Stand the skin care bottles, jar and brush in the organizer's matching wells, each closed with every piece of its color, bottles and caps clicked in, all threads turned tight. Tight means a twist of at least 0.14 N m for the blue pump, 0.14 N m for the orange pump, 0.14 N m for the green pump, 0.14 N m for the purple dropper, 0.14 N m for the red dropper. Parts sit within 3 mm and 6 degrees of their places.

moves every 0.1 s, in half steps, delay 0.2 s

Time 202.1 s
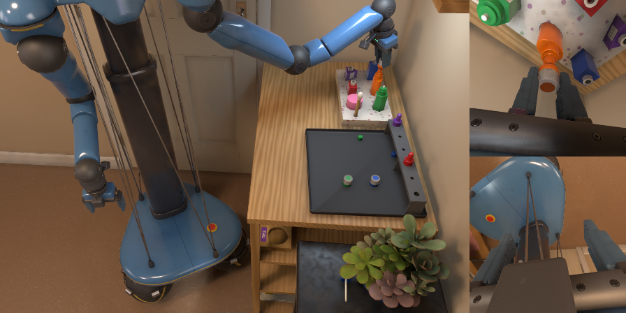C545 R383772458496599513400497492094e363699525 L629705567523597511460500592027e546681540

L498506498
L496514496500500498500
L498516496
L500516498
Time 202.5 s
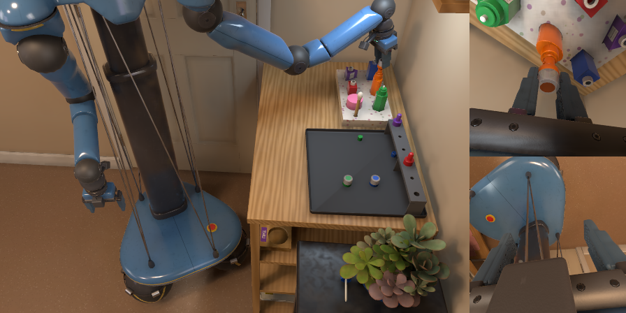C545 R383772458496599513400497492094e363699525 L629707567523597510460500592027e545681539

L500518502
L500518502
L500518502
L500518500
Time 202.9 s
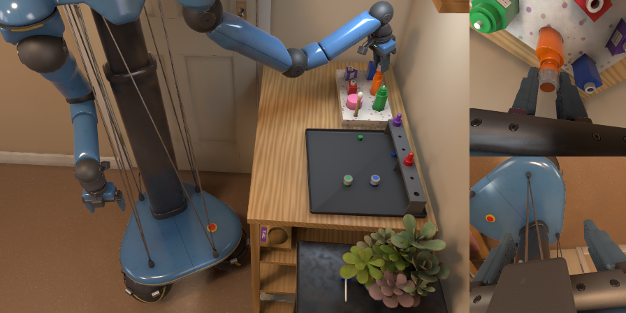C545 R383772458496599513400497492094e363699525 L629711566524596511460500592027e544683539

L500510500
L498504500
hold
hold
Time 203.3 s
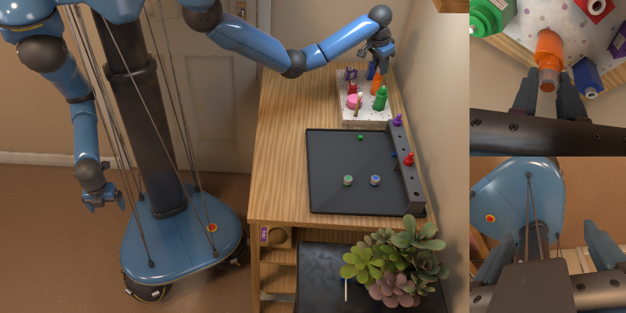C545 R383772458496599513400497492094e363699525 L629713567524596511460500592027e543684539

L500500500500500500500
hold
hold
hold
L500500500500500500511
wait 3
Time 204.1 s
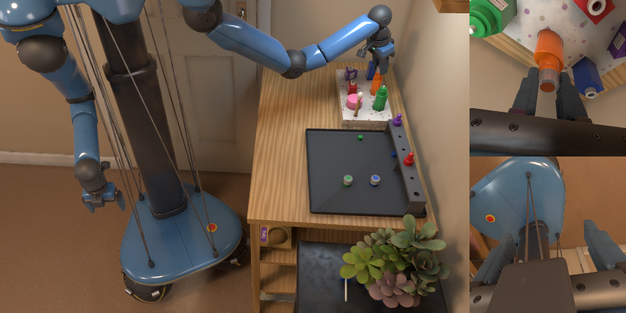C545 R383772458496599513400497492094e363699525 L629713567525596511460500592027e543685539

hold
L500500500
hold
L500492500498500506500
L498484500493500514500
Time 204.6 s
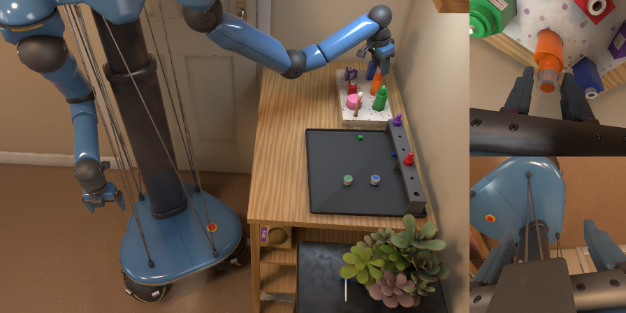C545 R383772458496599513400497492094e363699525 L629713567525596511460500592038e543685539

L498476500489500522500
L496472498487500527500
L496478498489500526500
L496490500493500518500
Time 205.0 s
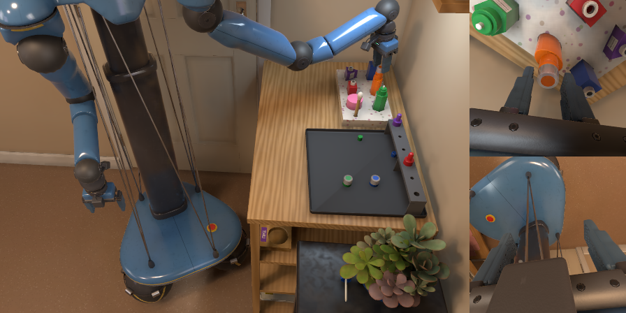C545 R383772458496599513400497492094e363699525 L628709566509600504460500592038e550674542

L498496500496500510500
hold
hold
L500500498500500500471
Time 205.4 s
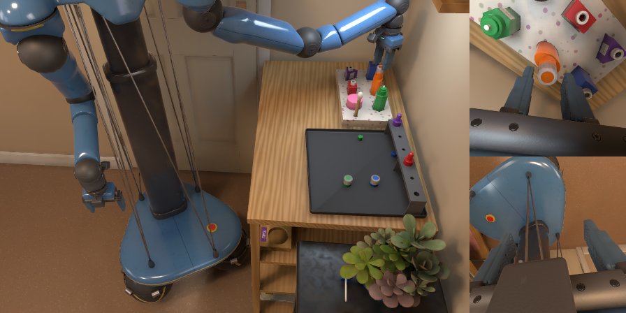C545 R383772458496599513400497492094e363699525 L628707566500600500460500592038e554667543

hold
L500498500
hold
hold
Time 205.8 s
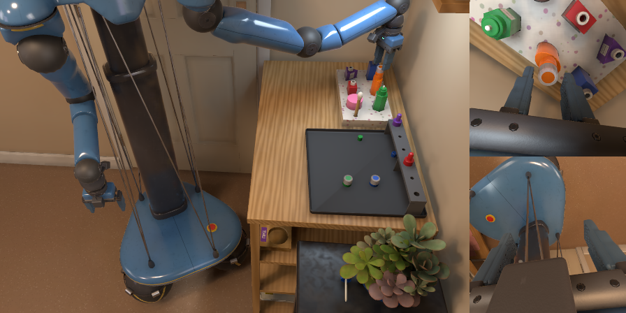C545 R383772458496599513400497492094e363699525 L628707566500600500460500592038e554667543

hold
hold
hold
hold
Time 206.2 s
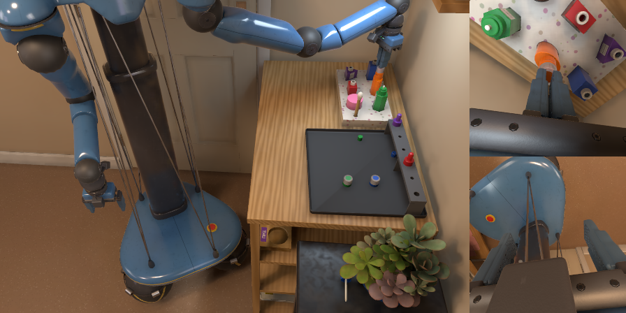C545 R383772458496599513400497492094e363699525 L628707566500600500460500592008e554667543

L500506500
L500512500
L500518500
L498520500
L498530500
L500538500
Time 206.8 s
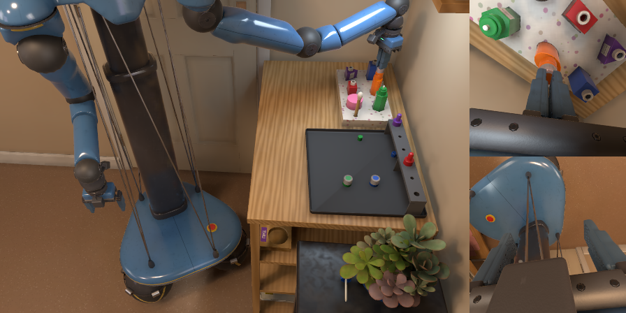C545 R383772458496599513400497492094e363699525 L628709566500600500460500592008e554667543

L500538500
L498538498
hold
hold
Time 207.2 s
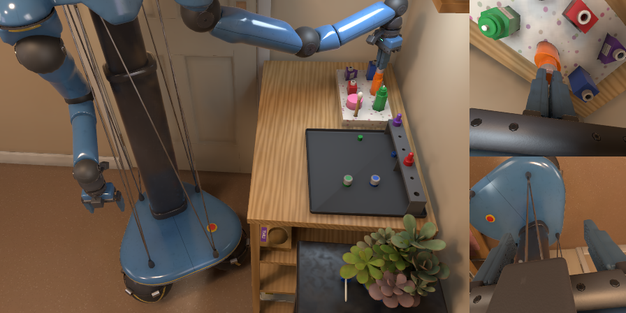C545 R382773458497599514400498492094e363699525 L628709566502600500460500592008e553667543

L498528500
L500520500
L500514500
L500506498
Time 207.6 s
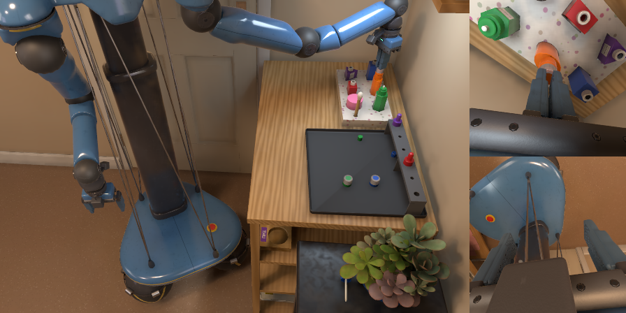C545 R383772458496599513400497492094e363699525 L628709566501600500460500592008e554667543

L500500498
L498496500500500500529
L498494500
hold
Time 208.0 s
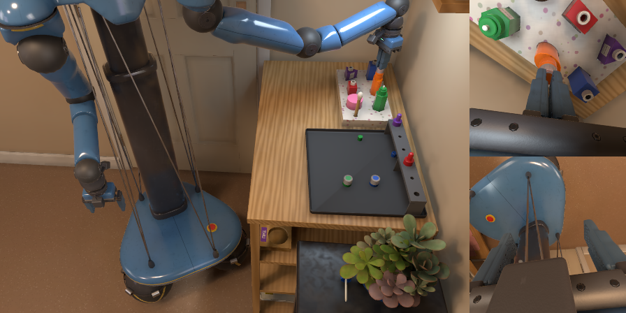C545 R383772458496599513400497492094e363699525 L628709566500600500460500592008e554667543

hold
hold
hold
L500502500
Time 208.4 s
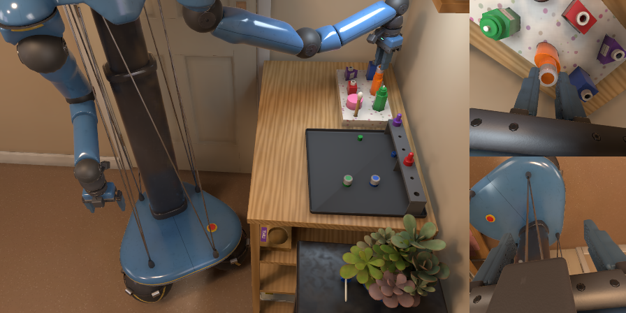C545 R383772458496599513400497492094e363699525 L628708566500600500460500592032e553668543

L500510500
L500518500
L500518500
L500514500
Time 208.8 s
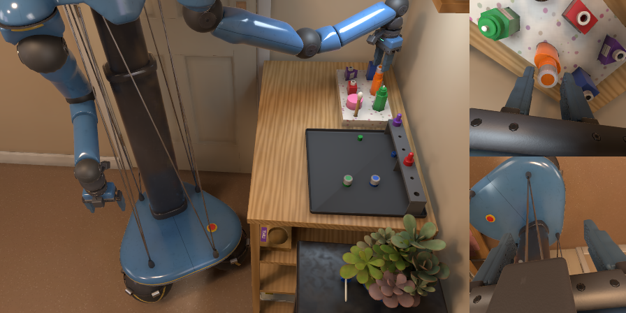C545 R383772458496599513400497492094e363699525 L628710566500600500460500592037e553668543

hold
hold
L500500500500500500487
hold
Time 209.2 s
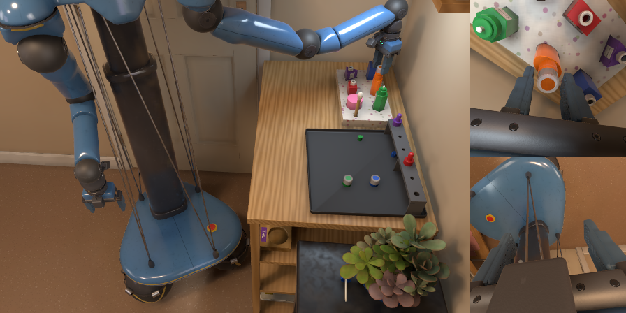C545 R383772458496599513400497492094e363699525 L628712566500600500460500592037e553669543

hold
hold
hold
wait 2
L498498500500500500495
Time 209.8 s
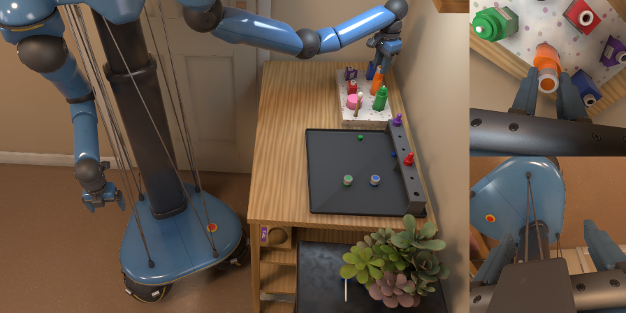C545 R383772458496599513400497492094e363699525 L628712566500600500460500592027e553668543

L498496500
L500496500
L500496500
hold
hold
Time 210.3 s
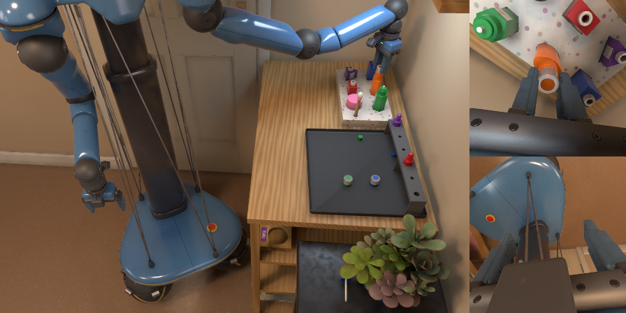C545 R383772458496599513400497492094e363699525 L628712566500600500460500592027e553669543

hold
L500494500
L500490500
L500488500
L498490498
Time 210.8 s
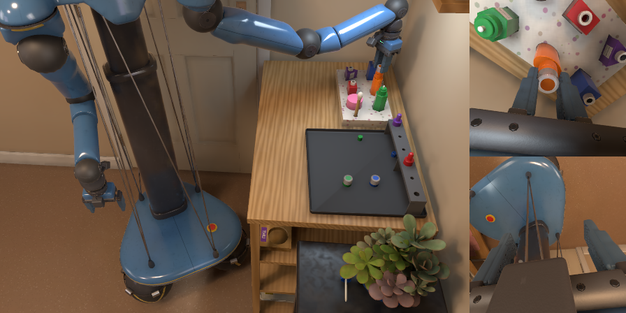C545 R383772458496599513400497492094e363699525 L628711566500600500460500592027e553668543

L498498498
L500508500
L500510500
L500508500500500500510
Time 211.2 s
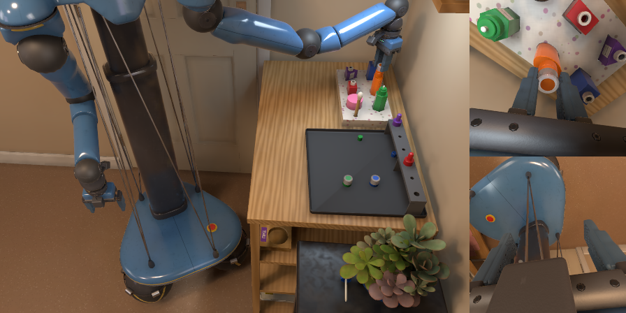C545 R383772458496599513400497492094e363699525 L628710566500600500460500592027e553668543

L500504500500500500506
hold
hold
L498502500
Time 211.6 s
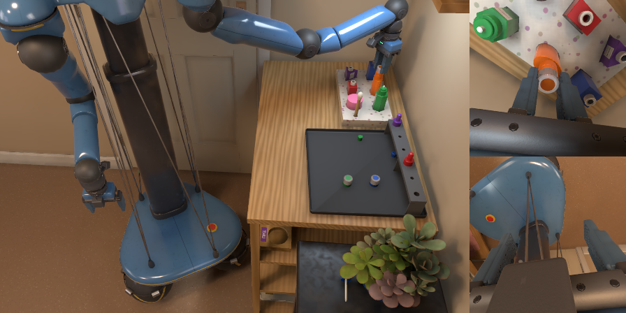C545 R383772458496599513400497492094e363699525 L628712566500600500460500592029e553668543

L498516500
L500530500
L500536500
L500534500
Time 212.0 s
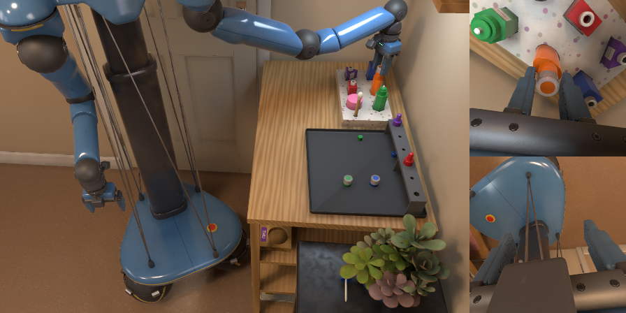C545 R383772458496599513400497492094e363699525 L628714566500600500460500592033e553669543

L500530500
L500524500
L498528500
L500536500500500502500
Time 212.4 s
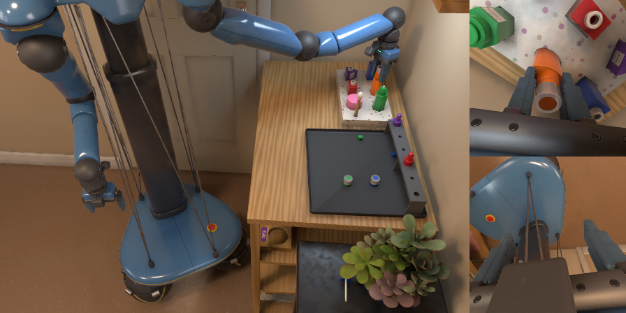C545 R383772458496599513400497492094e363699525 L628720566500600500460500592033e552670542

L500540500
L500544500498500504500
hold
hold
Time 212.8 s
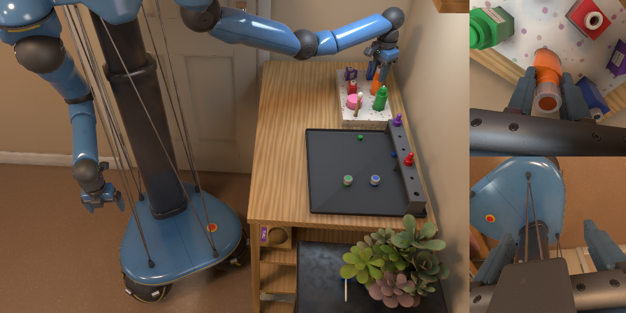C545 R382773458497599514400498492094e363699525 L628720566501600500460500592033e553669543

L500532498
L500522498
L500514498500500502500
L500506498500500500500
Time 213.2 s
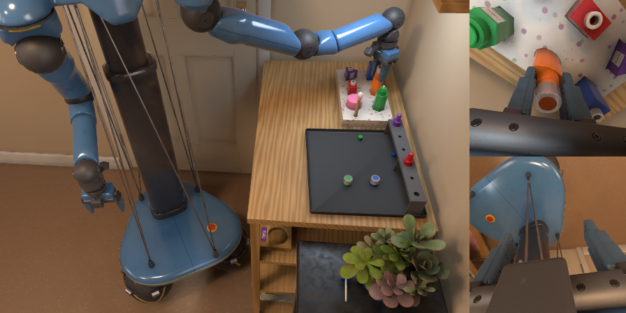C545 R383773458496599513400497492094e363699525 L628720566500600500460500592033e553669543

L500500500
L500492500500500500509
L500484500
L500476500
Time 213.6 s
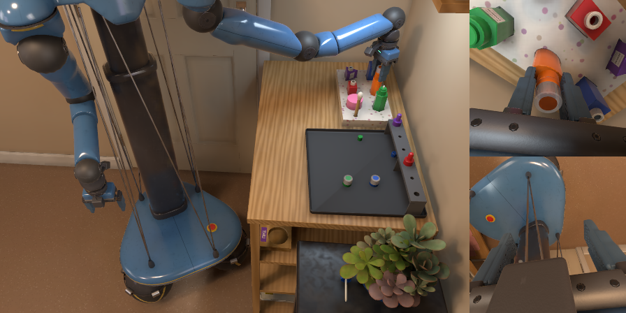C545 R383772458496599513400497492094e363699525 L628720566500600500460500592033e552670542

L498468500
L500460500
L498454496
L499452488500500498500
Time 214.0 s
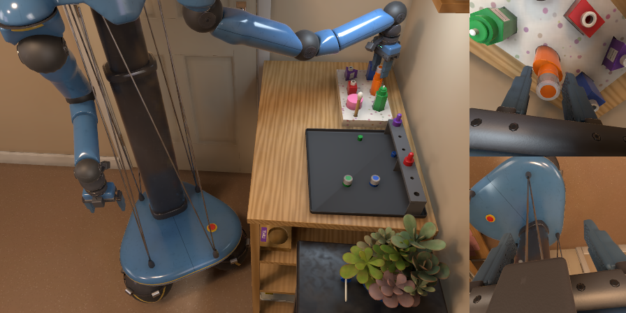C545 R383772458496599513400497492094e363699525 L628714566500600500460500592042e553670543

L495464470498500492500
L490478448497502484500
L489488427497510474500
L486494409497520468500
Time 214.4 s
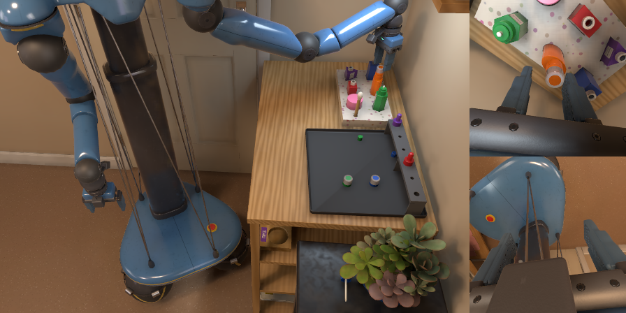C545 R383772458496599513400497492094e363699525 L627705559507600499461504592042e550674540

L476502393502536464500
L469506381508552462500
L461508376518568463500
L457510378528578463500
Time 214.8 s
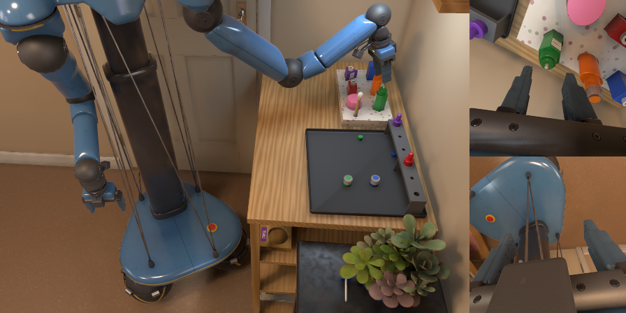C545 R383772458496599513400497492094e363699525 L623705540530595495483510598042e541689532

L457514384535582465500
L456514394541582466500
L456514400547580466500
L458512404551578466497
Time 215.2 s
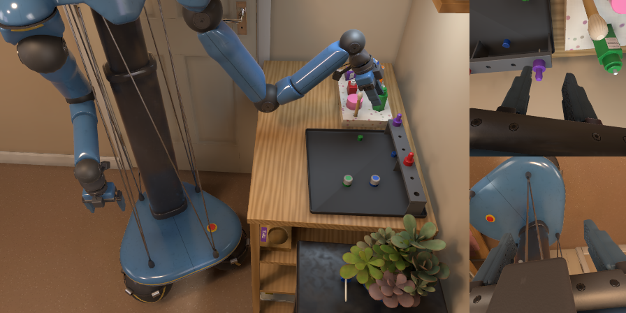C545 R383772458496599513400497492094e363699525 L611707511554584491547479586042e517707518

L460512406555578468500
L458512408559576470500
L458514408565572471500
L458512408567570471500
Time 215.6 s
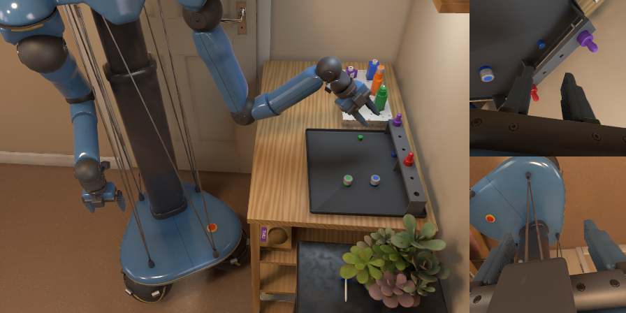C545 R383772458496599513400497492094e363699525 L603710492566574488572442538039e503713514

L456512406569570471500
L454514404573566473500
L452516400575564473500
L450516394575564475500
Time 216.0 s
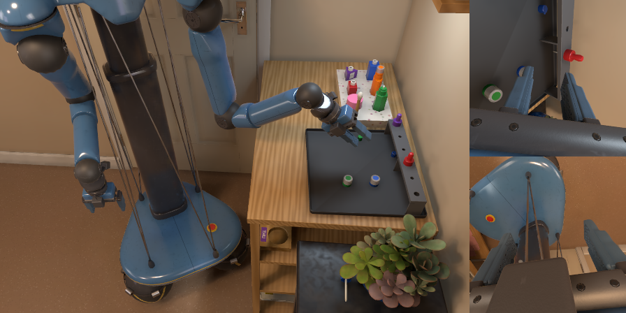C545 R383772458496599513400497492094e363699525 L593712471575564487557426464039e489716512

L447518390577560479500
L445518386575556483500
L443520381565548487500
L441520381554540490500
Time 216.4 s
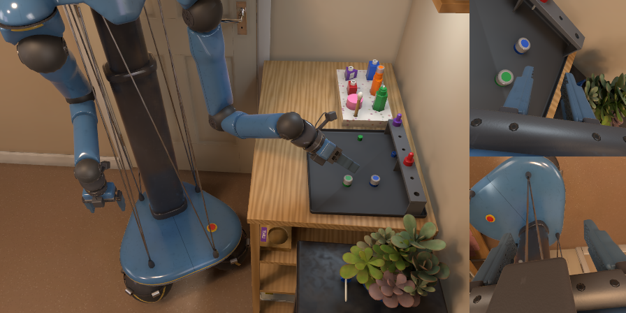C545 R383772458496599513400497492094e363699525 L579717444580558486509465407039e485716508

L441522381542530494500
L441526381528520495500
L441532383512512499500
L445538390502504500500
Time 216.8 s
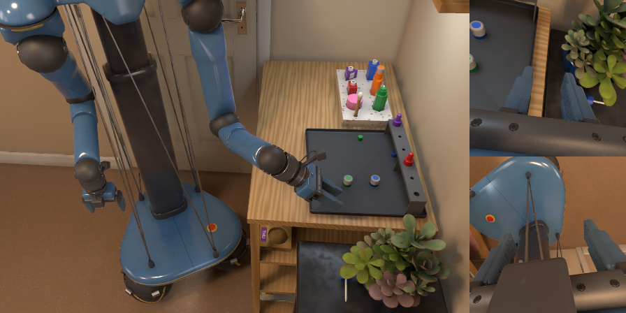C545 R383772458496599513400497492094e363699525 L567721421581557486486496401039e487714499

L454550404
L463564418
L484582441
L508590462
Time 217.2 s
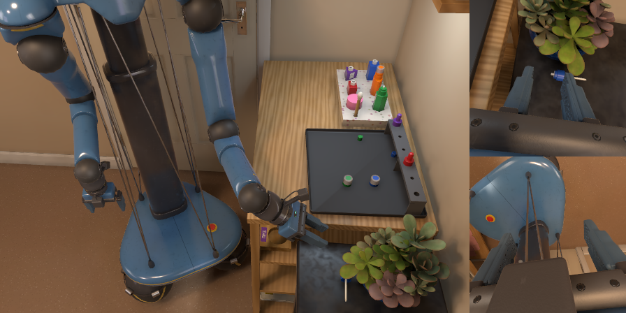C545 R383772458496599513400497492094e363699525 L555731398581557486483500402039e486709484

L529576477
L541556486
L540536494
L530522497
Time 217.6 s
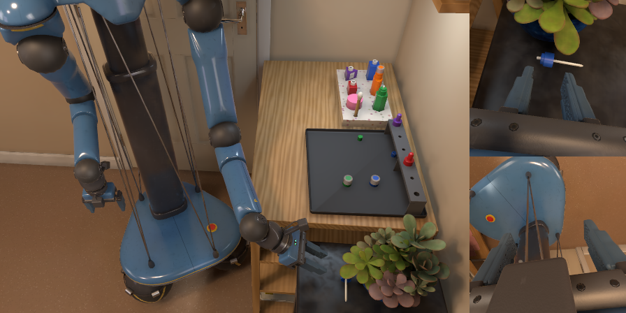C545 R383772458496599513400497492094e363699525 L558748389581557486483500402039e488705475

L516510499
hold
hold
L512510501502502502500
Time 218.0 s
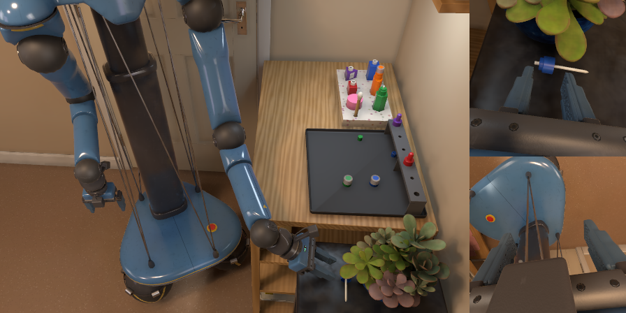C545 R383772458496599513400497492094e363699525 L563753388581557485483499402039e492702471

L526520501
L532522499
L530520495
L524518495
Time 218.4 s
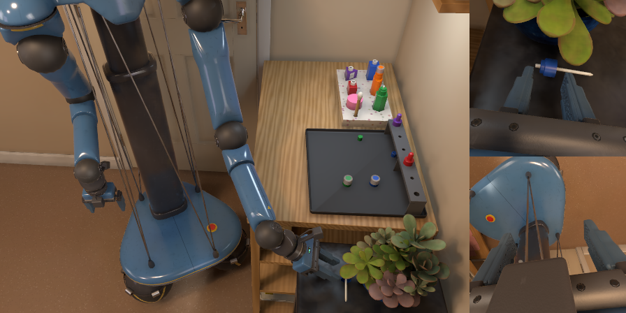C545 R383772458496599513400497492094e363699525 L568756388580558485482500402039e494700469

L520514497
hold
L502500500
L500500500
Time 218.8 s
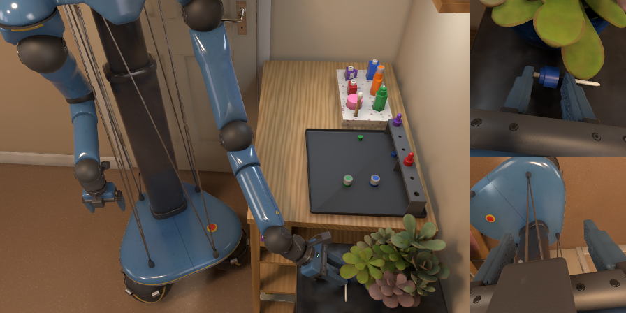C545 R383772458496599513400497492094e363699525 L572759387580558485482500402039e497697465

L500500500500500500479
hold
hold
hold
hold
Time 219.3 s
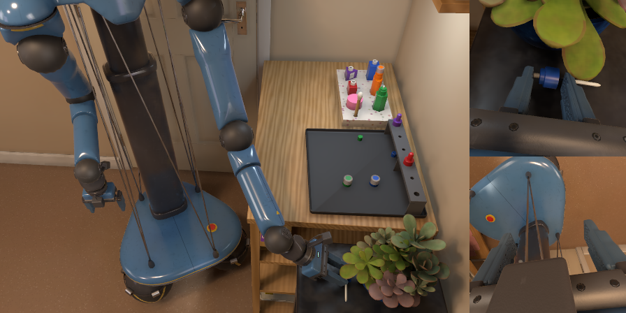C545 R383772458496599513400497492094e363699525 L572759387580558485482500402038e497697465

hold
hold
L500500500500500500493
L500500500500500500504
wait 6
L492492502
L480484503
L466476507
